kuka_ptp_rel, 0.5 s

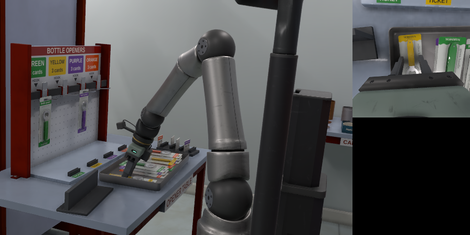R joints 52 16 15 121 20 31 -62, 437 -246 801, 34 5 -94, 14 -99 0, 40. Torso joints 339. Base. Camera -153 1003 1279, 32 -93 -19, -94 -34 7

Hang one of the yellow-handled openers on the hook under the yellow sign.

PTP_REL {A1 -0.04, A2 -0.08, A3 -0.03, A4 -0.04, A5 -0.02, A6 0.13, A7 0.05}
GRIP(0.3)
